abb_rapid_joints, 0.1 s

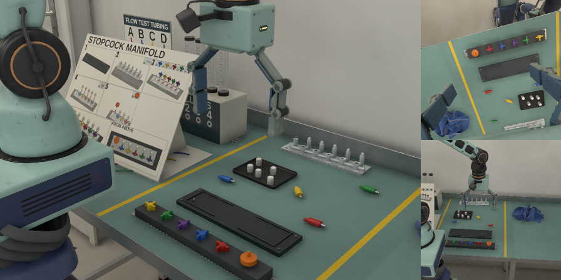R joints 16 -3 -37 128 -2 54 -52, 220 -263 247, 0 0 -100, 0 100 0, 138. Torso joints 347. Base. Camera -318 -708 520, 67 62 -40, 68 -74 -1
MoveAbsJ [16.4,-2.9,-36.8,127.9,-2.1,54.4,-51.9], vmax, fine, tool0;
g_MoveTo 138.0;
Set_torso [346.9];
Set_base [0.0,0.0,0.0];

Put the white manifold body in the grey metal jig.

MoveAbsJ [15.8,-1.6,-36.0,127.5,-1.2,53.9,-49.1], vmax, fine, tool0;
g_MoveTo 134.0;
Set_base [0.2,-0.1,0.0];
